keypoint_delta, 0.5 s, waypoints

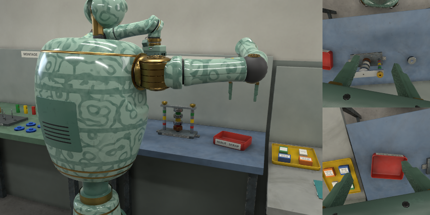R 355 259 1209, 0 100 0, -95 0 30, 93. L -32 164 1351, 1 100 0, -77 1 63, 62. Base. Camera 1372, 0 25 97, 100 -1 0

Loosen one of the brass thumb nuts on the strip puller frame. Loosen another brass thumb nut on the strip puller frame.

R448514567451500501548501494 L513537539572500516430501487 B500500500
